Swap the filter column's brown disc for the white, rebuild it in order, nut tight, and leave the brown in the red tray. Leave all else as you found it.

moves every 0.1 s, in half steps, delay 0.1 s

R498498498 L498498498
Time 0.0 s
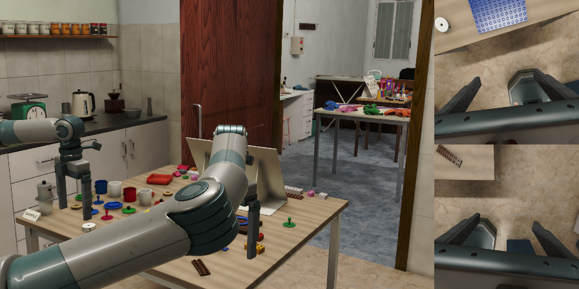C513 R507624511500600500575500434128e494570428 L388634589500600500575500434128e305578602

L491488507504496497500
L481474521507492493500
L466450542514484488500
L451428562522478483500
L441410578527472480500
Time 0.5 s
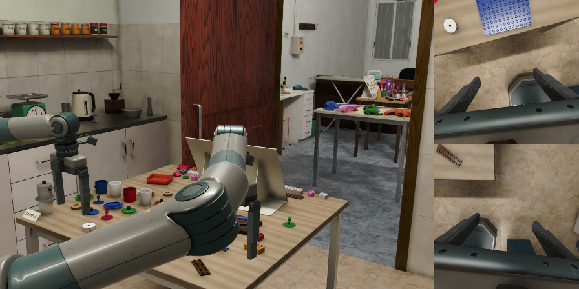C513 R507625511500600500575500434128e494570428 L384628594505600506579500439128e298577601

L434402585531470479500
L431398589534468481500e418476480
L429396590534468483500e424474477
L429396590536468482500
L428396588536468484500
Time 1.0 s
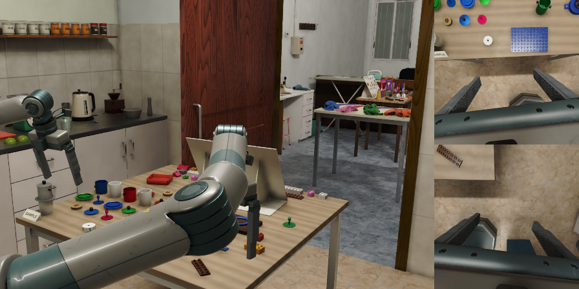C513 R507624511500600500575500434128e494570428 L371609611514595529590500457128e281572597

L435406581532472487500
L445420567527476490500
L460444546519482493500
hold
hold
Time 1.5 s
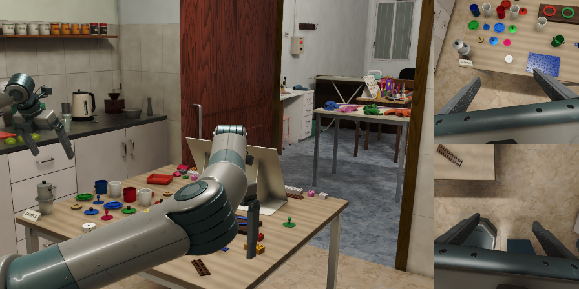C513 R507624511500600500575500434128e494570428 L362595623515587547596499471128e274570594

hold
L498496498
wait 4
L499496496
hold
hold
hold
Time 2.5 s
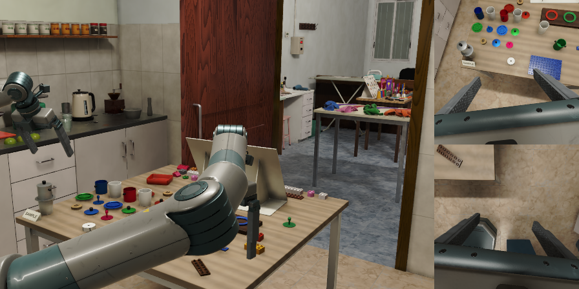C513 R507624511500600500575500434128e494570428 L361594624514587548596500472128e274570594

hold
R500496498 L498496498
R500488498e501490506 L498488498e502486500
R500476498e501478506 L498476498e502474500
R498462498e501464506 L500462498e502460500
R498450498e501454506 L499450496e504450499
R498438498e499446506 L499438496e506442499
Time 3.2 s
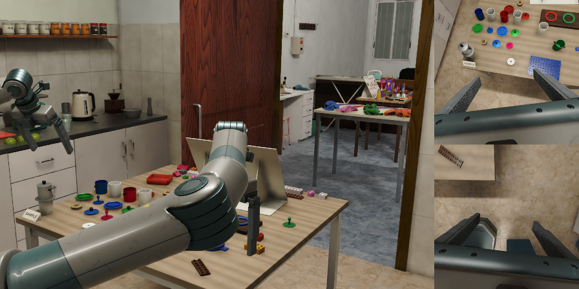C513 R507621511500600500575500434128e494566428 L361590624514587548596500472128e274565594

R500432498e499442506 L500432498e506440501
R500430498e499440506 L498432498e506438501
R500432498e499438506 L498432498e506438501
R498434498e499440506 L498434498e504440501
R498440498e499442506 L498438498e504442501
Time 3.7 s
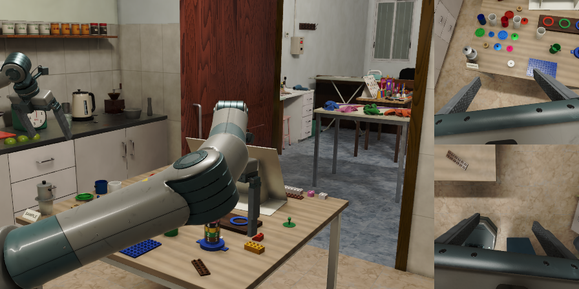C513 R507608511500600500575500434128e493554428 L361578624514587548596500472128e274553594

R498440498e501444506 L500440498e504442501
R500440498e501442506 L500440498e504442501
R500438498e501442506 L500438498e504440501
R500438498e501442506 L497438496e504440501
R498438498e501442506 L497436496e504440501
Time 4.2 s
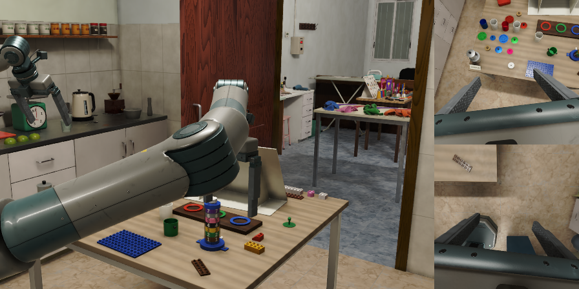C513 R507596512500600500575500434128e493542428 L361566624514587548596500472128e274541594

R498438498e501440504 L497438496e504440501
R497438496e501440504 L500438498e504440501
R499438496e499440504 L500438498e504440501
R500440498e501444506 L500440498e504442501
R500442498e501444506 L498440498e504442501
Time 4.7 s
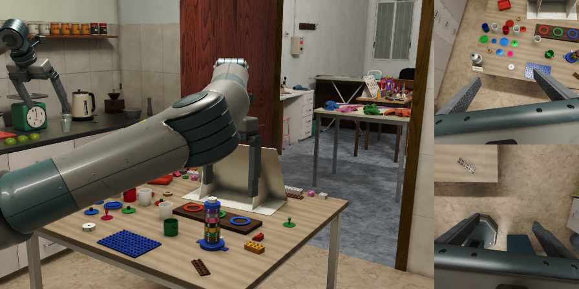C513 R507585511500600500575500434128e493530428 L361554624514587548596500472128e274529594

R498440498e501442506 L498440498e504440501
R498438498e501440506 L498438498e504440501
R498440498e501442506 L498440498e504440501
R498448498e501446504 L499448496e502444502
R500462498e503458504 L499462496e503456504
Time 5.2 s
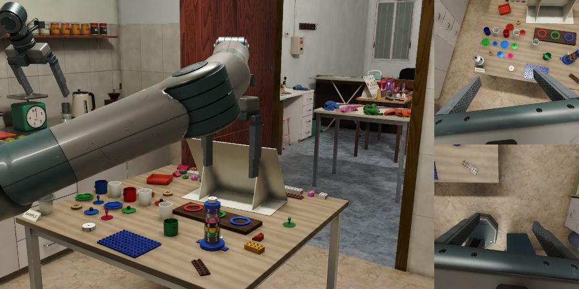C513 R507573512500600500575500434128e493519428 L361543624514587548596500472128e274518594

R500476498 L500476498
hold
hold
hold
hold
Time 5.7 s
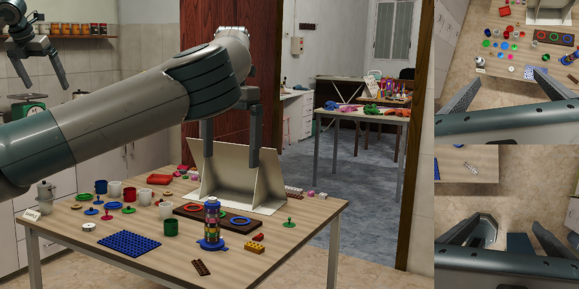C513 R507570512500600500575500434128e494515428 L361539624514587547596500472128e273515594

hold
B501502499
B505507496
L498498498 B510514492
B515521489
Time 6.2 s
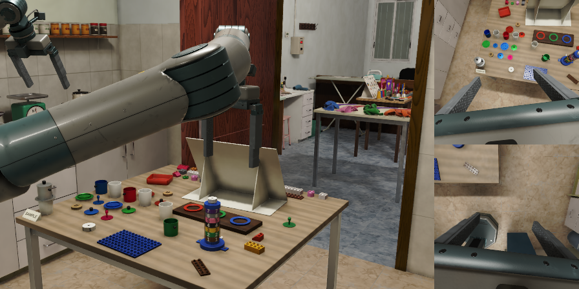C513 R507569512500600500574500433128e493515430 L363539625515587548596500471128e274515598

L497504507500500500500 B519527485
B524533482
B527538479
B531543476
B534547473
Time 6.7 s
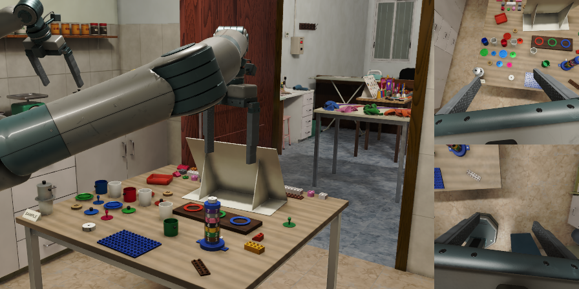C513 R506570523500600500569500428128e486515441 L370539646518587547593500464128e281515624

B537551472
B539553470
B541556469
B542557468
B543558467
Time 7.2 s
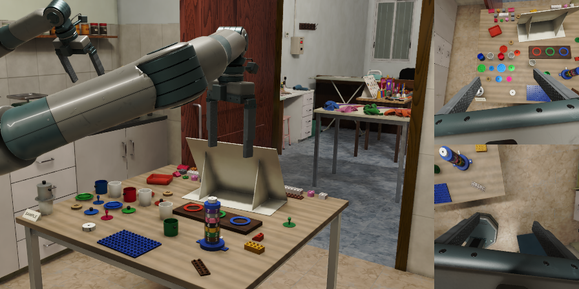C513 R507570538500600500561500421128e478515459 L386539676523587544589500454128e294515664

B543558467
B542558467
B541556468
L497496496 B540554470
B537551472
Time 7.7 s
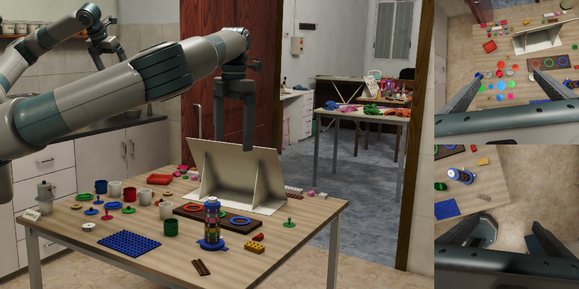C513 R510569555500600500551500414128e472515479 L406539706528587541583500444128e314515705

B534548473
B531543475
B528538478
B524533482
B520528485
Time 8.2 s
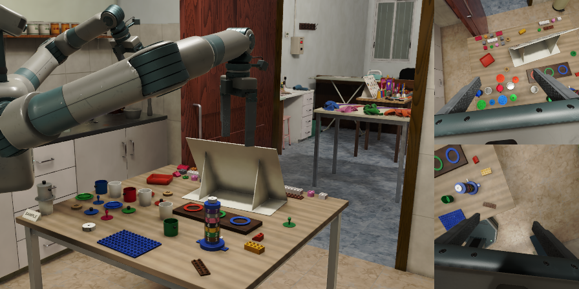C513 R513569566500600500543500410128e468515494 L423539726532587538577500437128e331514733

B515522488
B511515492
B506508496
hold
hold
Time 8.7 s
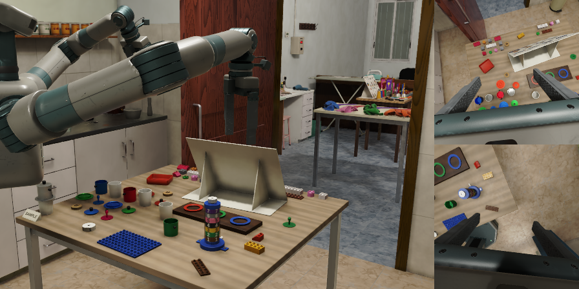C513 R514569570500600500541500409128e468515499 L428539733533587537576500435128e336514741

R497498494
hold
hold
hold
hold
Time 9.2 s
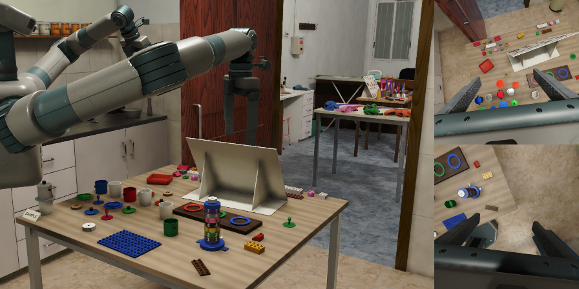C513 R514569570500600500541500409128e468515499 L428539732533587538576500435128e336515741

hold
hold
R490514516500506500460
R485532537500512500460
R475558564500520500460
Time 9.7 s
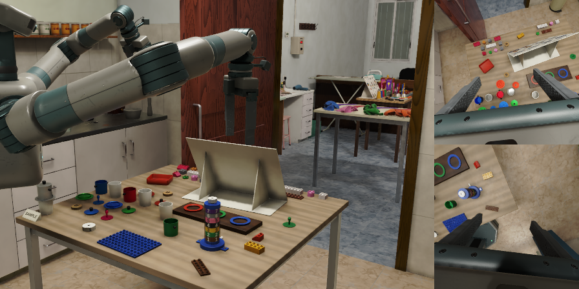C513 R514571571500600500539500408088e469516500 L428539732533587538576500435128e336515741

R468576584500528500460
R462588597500532500500
R459592603500534500500e525520569
R457594604502534500500 L498498498
R457594606502534500500
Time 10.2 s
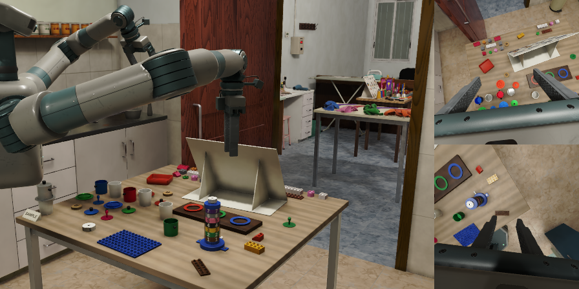C513 R507588590500600499519499402048e473519511 L428539732533587538576500435128e336515741

R457596606502536500500
R457596606502536500500
R457596606502536500500e519534598
R457596604502536500500
R460600599502536500500
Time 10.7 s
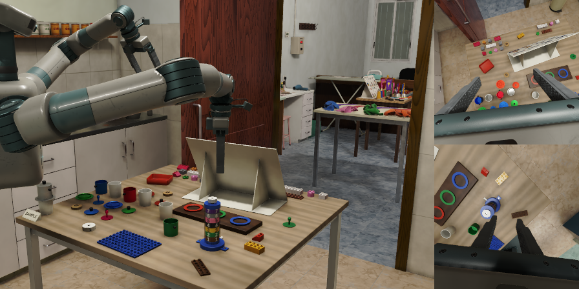C513 R499607610500600500495500400048e477525529 L428539732533587538576500435128e336515741

R463602591502536500500
R472594569502530500500
R481578545502524498500
R489552524
R493528509
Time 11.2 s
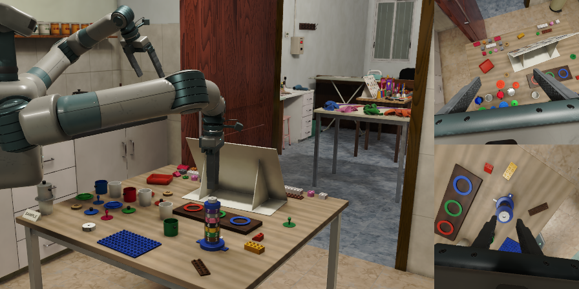C513 R494624624500600500476500403048e479534543 L428539732533587538576500435128e336515741

hold
hold
hold
hold
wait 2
R497496494
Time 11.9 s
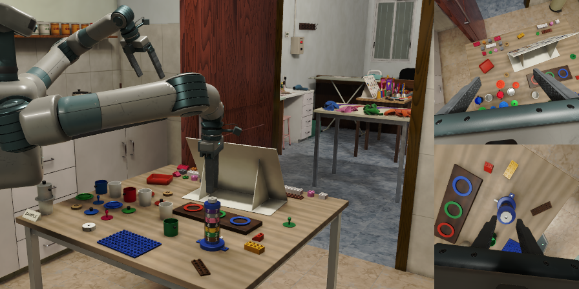C513 R494625624501600500475500403048e479535543 L428539732533587538576500435128e336515741

hold
hold
hold
hold
R500514500500502502500
R502532502500504502500
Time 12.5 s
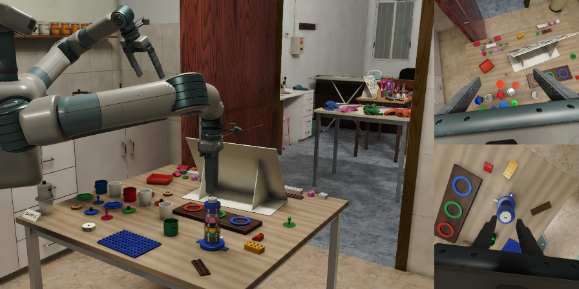C513 R494625624500600500475500403048e479535543 L428539732533587538576500435128e336515741

R500548502
R500552500e503526520
R500544498e502522516
R500534498e502520512
hold
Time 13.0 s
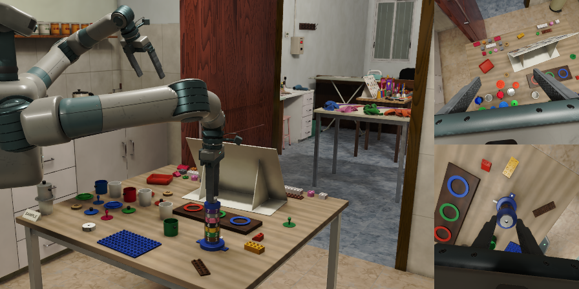C513 R494634625499600500473500404048e479539545 L428539732533587538576500435128e336515741

R500510498
hold
hold
hold
R497498496
R497498496500500500460
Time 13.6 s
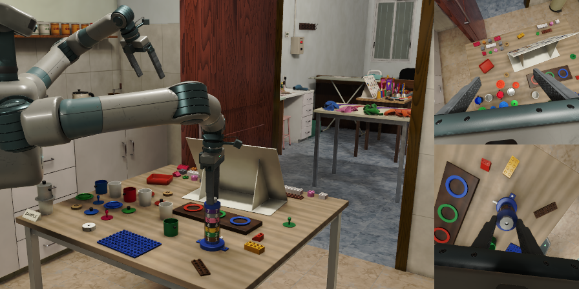C513 R494636625500600500473500404048e480540545 L428539732533587538576500435128e336515741

R497498496500500500460
R498498498500500500460
hold
R497498496500494500500
R499498496500458500500
R499498496500416500500
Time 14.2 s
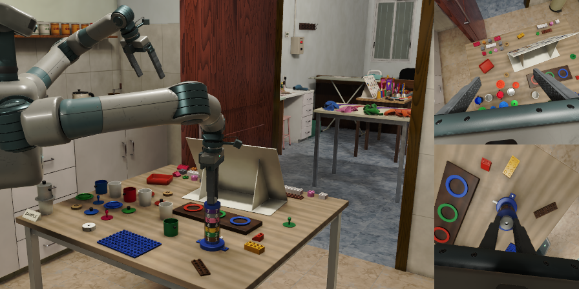C513 R494636625500600500478500402031e480540545 L428539732533587538576500435128e336515741

R499498496500382500500
R499498496500366500500e502518502
R500498498500360500500
R500498498500358500500
R500498498500358500500
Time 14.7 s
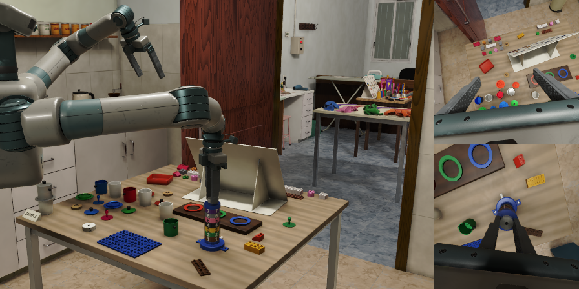C513 R494636625500600500559500419031e480543544 L428539732533587538576500435128e336514741

R500498498500364500500e500510500
R500498498502400500500
R498498498500440500500
hold
hold
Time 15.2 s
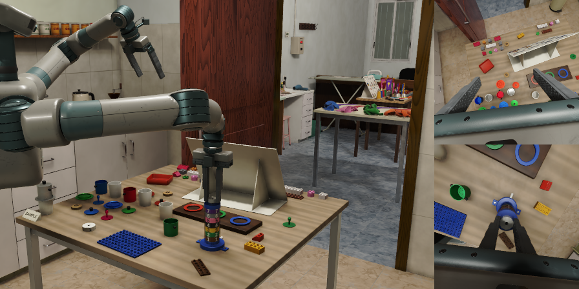C513 R494636625500600500595500469031e480544544 L428539732533587538576500435128e336515741

hold
hold
R500498498500546500513
R500498498500592500500
R499498496500630500500
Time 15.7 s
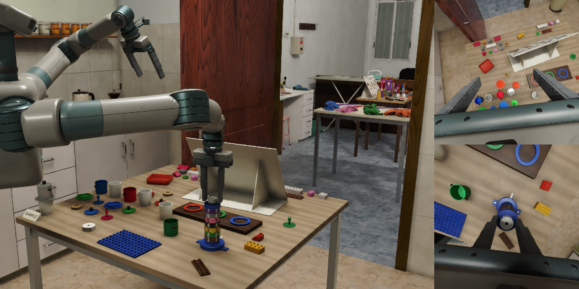C513 R494636625500600500589500454044e480544544 L428539732533587538576500435128e336515741

R499498496500646500500e499492504
R499498496500652500500
R498498498500654500500e497486509
R498498498500654500500
R498498498500654500500
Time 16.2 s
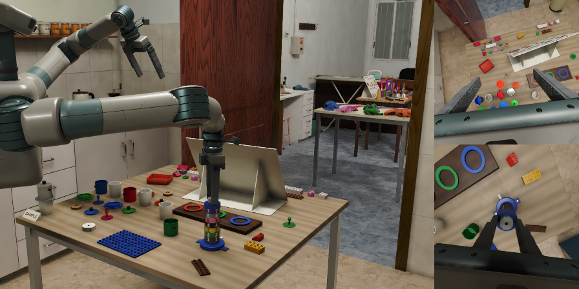C513 R494636625500600500509500400044e480542545 L428539732533587538576500435128e336515741

R500496498500654500500e496480513
R497498496500656500500
R499498496500656500500
R499498496500656500500
R497498496500654500500
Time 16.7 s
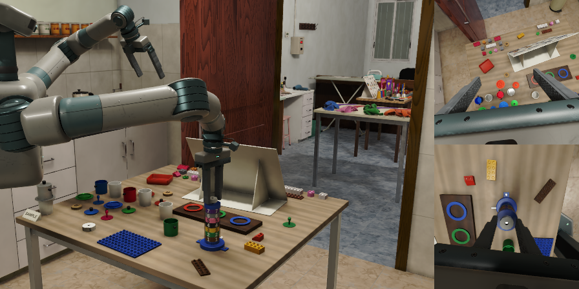C513 R494636625499600500419500442044e479538546 L428539732533587538576500435128e336515741

R499498496500654500500e496484515
R500498498500654498500
R500498498500654500500
R498498498500654500500e493476519
R498498498500654500500
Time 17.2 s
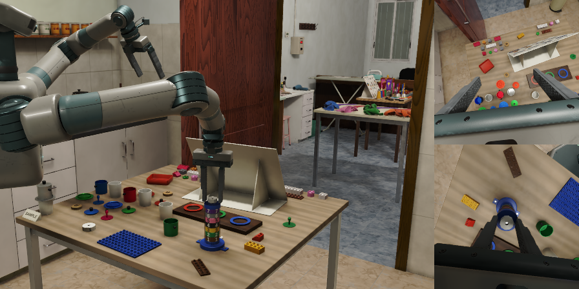C513 R494636625500600500408500540044e478534548 L428539732533587538576500435128e336515741

R498496498500656500500
R499498496500656500500
R499498496500654500500
R500498498500654500500e488472526
R497498496498654500500
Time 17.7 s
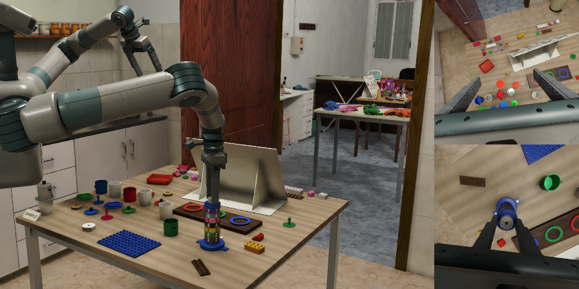C513 R494636625500600500488500599044e476528551 L428539732533587538576500435128e336514741

R500496498498654500500
R500498498500654500500
R500498498500654500500
R499498496500656500500
R497498496500648500500
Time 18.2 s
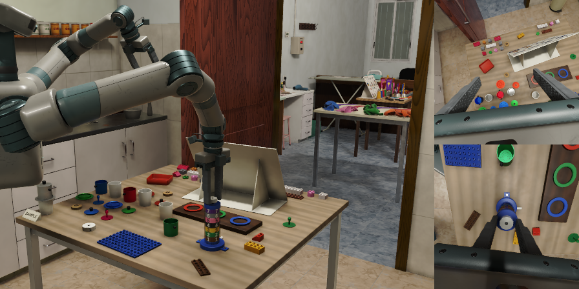C513 R494636625500600500580500561044e473521556 L428539732533587538576500435128e336515741

R497498496498610500500
R498498498500558500460e499502508
R498498498500482500460e522544472
R499498496500418500460e538580444
R499498496500376500490e538590444
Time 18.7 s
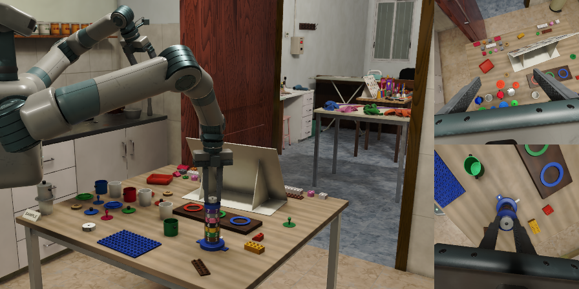C513 R494636625500600500594500534031e474522555 L428539732533587538576500435128e336514741

R499498496500356500490
R499498496500348500490
R499498496502344500500
R499498496502344500500
R499498496500344500500
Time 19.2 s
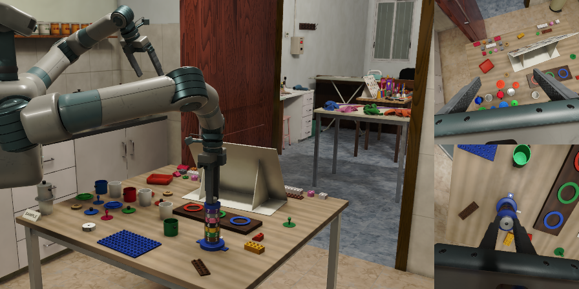C513 R494636625500600500522500597031e478533548 L428539732533587538576500435128e336515741

R500498498500344500500
R500498498500344502500
R500498498500346502500e505528493
R500498498500346502500
R500498498500346502500
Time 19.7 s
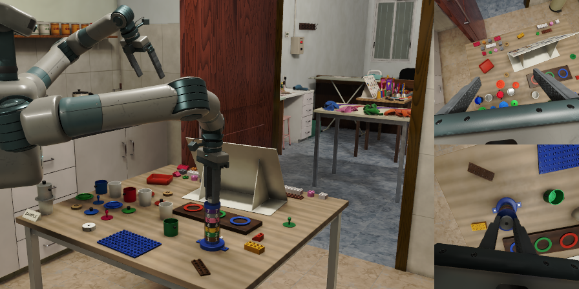C513 R494636625500600500427500569031e479538546 L428539732533587538576500435128e336514741

R500498498500344502500e502518498
R500498498500344502500
R500498498500344502500
R500498498500344502500
R500498498500344502500
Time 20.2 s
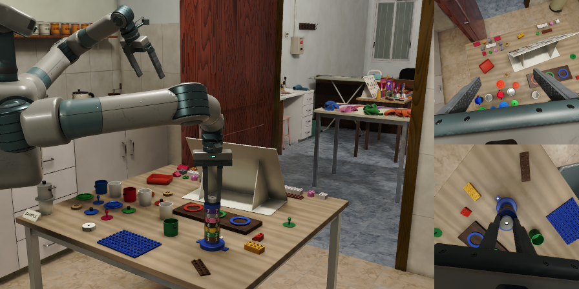C513 R494636625500600500404500472031e480542544 L428539732533587538576500435128e336515741

R498498498500346502500e502518502
R498498498500346500500
R498498498500346500500
R498498498500344500500
R498498498500344500500
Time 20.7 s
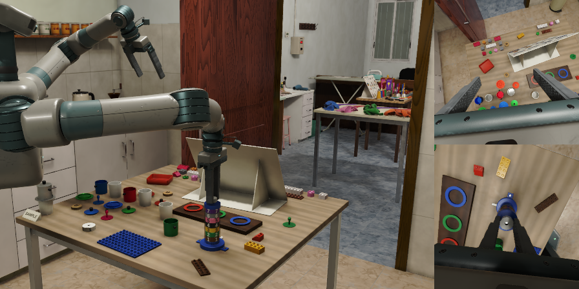C513 R495635625500600500476500403031e480545543 L428539732533587538576500435128e336515741

R498498498500344500500e501512506
R497498496500344500500
R497498496500344500500
R497498496500346500500
R497498496500352500500
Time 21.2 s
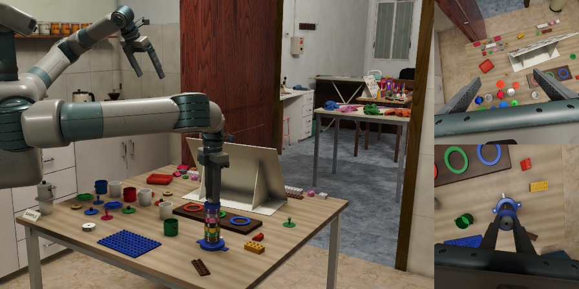C513 R494635625500600500572500430031e481547543 L428539732533587538576500435128e336515741

R497498496500392500500
R497498496500436500500
hold
hold
hold
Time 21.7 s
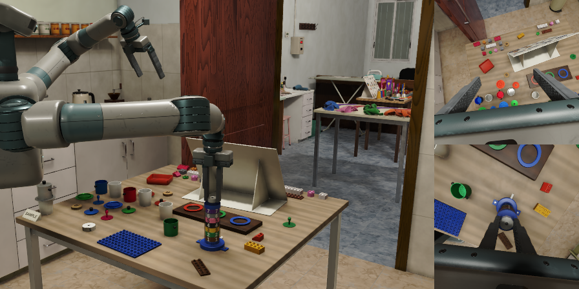C513 R494635625500600500596500471031e481548542 L428539732533587538576500435128e336515741

hold
R499498496500546500513e499494508
R499498496500592500500
R499498496500632500500
R498498498500648500500
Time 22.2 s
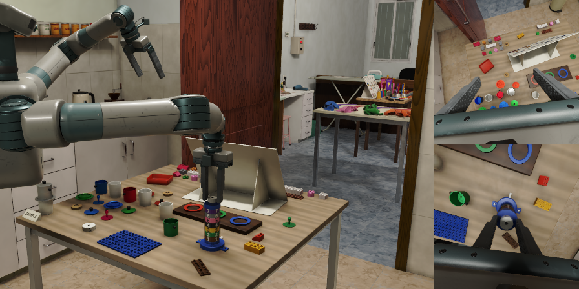C513 R494635625500600500580500439044e481547543 L428539732533587538576500435128e336514741

R498500498500652500500e500494510
R498498498500654500500
R500498498500654500500
R499498496500654500500e498486510
R499498496500654500500
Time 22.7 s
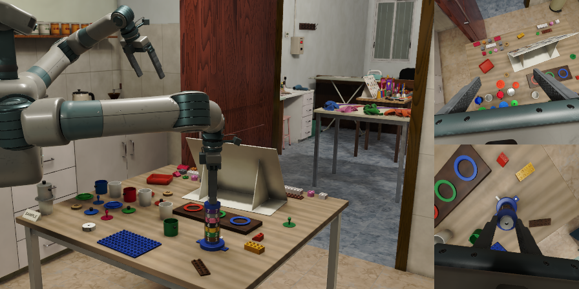C513 R494635625500600500489500401044e480545543 L428539732533587538576500435128e336514742

R499498496500654500500
R498496498500656500500
R498498498500656500500
R498498498500656500500e497488509
R500498498500654500500
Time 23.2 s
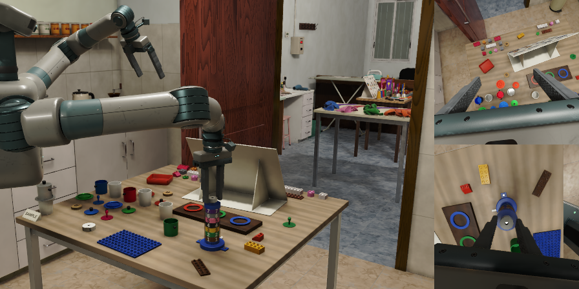C513 R494635625500600500409500459044e480542545 L428539732533587538576500435128e336515741

R499498496500654500500
R500498498500654500500
R497498496500654500500e497486509
R498498498500654500500
R498498498500654498500
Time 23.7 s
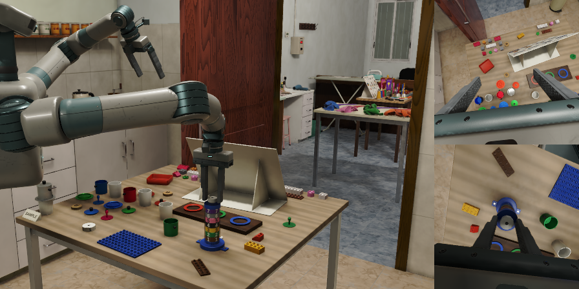C513 R494635625499600500418500558044e479539546 L428539732533587538576500435128e336514741

R500498498500656498500e494478515
R497498496500656500500
R499498496500656500500
R499498496500654500500
R499498496500654500500e493476521
